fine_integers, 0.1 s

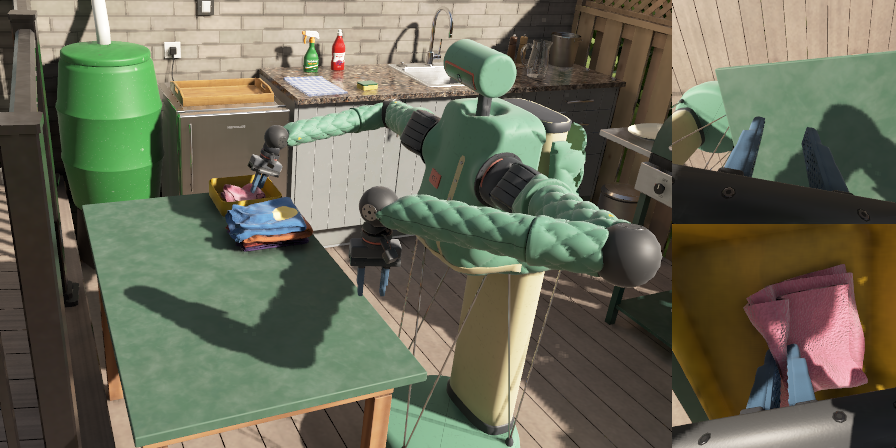R 479 -690 844, 36 0 -93, 93 0 36, 9. L 548 337 1034, 0 1 -100, 94 -34 0, 39. Base. Camera 1232 1521 1856, -40 -81 -44, -91 41 7
47892,-68956,84443,20181,20185,3806,872,54801,33691,103414,-25667,-18019,-29,3941,0,0,0

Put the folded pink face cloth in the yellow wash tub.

47406,-69001,83638,20383,20377,3526,575,54805,33702,103429,-25681,-18028,-13,3941,-1,1,-2
